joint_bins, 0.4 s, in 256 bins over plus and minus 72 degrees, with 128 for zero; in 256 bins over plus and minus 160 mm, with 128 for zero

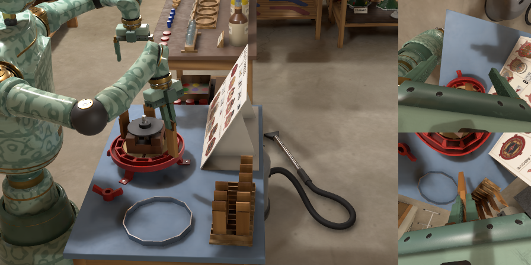R joints 94 35 -78 97 123 -131 -23, 532 -196 1036, 14 -16 -98, 78 62 1, 8. L joints 98 57 -78 122 -127 125 105, 407 243 1056, 0 0 -100, 99 -11 0, 110. Torso joints 322. Base. Camera 602 -1648 1915, 1 85 -53, 100 -4 -4

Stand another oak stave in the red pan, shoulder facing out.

160 115 103 143 160 138 199 0 128 128 128 128 128 128 128 255 128 128 128 128
